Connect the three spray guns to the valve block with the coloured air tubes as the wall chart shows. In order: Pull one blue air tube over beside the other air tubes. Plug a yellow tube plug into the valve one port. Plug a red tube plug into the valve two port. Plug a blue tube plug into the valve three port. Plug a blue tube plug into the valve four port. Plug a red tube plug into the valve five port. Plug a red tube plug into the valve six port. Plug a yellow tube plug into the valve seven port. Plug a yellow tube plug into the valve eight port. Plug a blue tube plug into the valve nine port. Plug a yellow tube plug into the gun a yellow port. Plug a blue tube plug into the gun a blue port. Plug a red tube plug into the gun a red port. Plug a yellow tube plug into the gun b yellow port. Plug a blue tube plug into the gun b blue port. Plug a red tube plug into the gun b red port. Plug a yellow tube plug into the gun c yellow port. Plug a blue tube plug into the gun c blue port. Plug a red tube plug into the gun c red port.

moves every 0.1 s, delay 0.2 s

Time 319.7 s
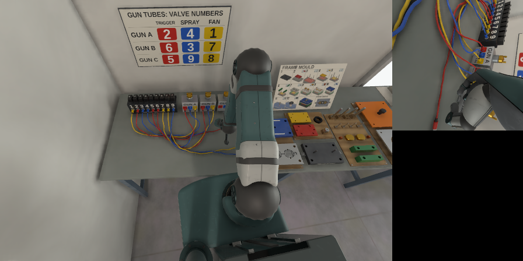C559 R543716384557577530430525567012t517528607i518566608m506544575e534578347 E490559

R540503474504525511500
R539505474505525511500
R538511474506525510500
R536517475505523509500
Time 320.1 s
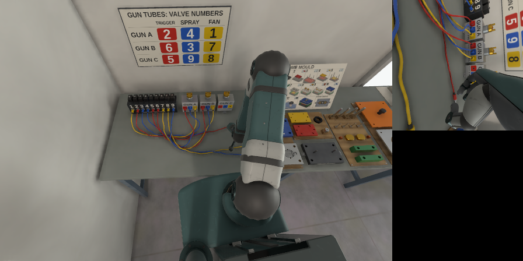C559 R558718373551585515457510590012t517528607i518566608m506544575e548580346 E490559

R529517481504518506500
R520513487503512504500
R511507493
R504503497500502500500
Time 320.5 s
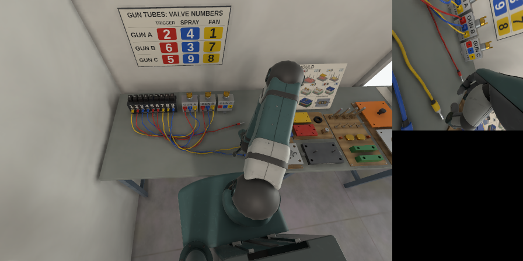C559 R569724364545589508482500598012t517528607i518566608m506544575e559588345 E490559

hold
R500500500500500500500
R501501500
R501507499
R501515498500501500500
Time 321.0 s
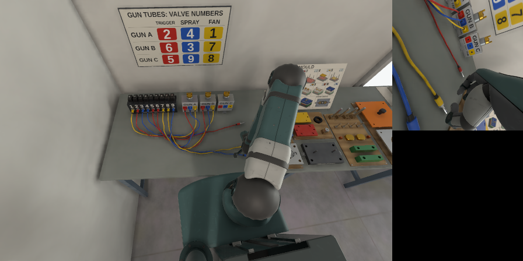C559 R570725364545589507483500599012t517528607i518566608m506544575e560589345 E490559

R501522497
R501524498
R500521499
R500516499
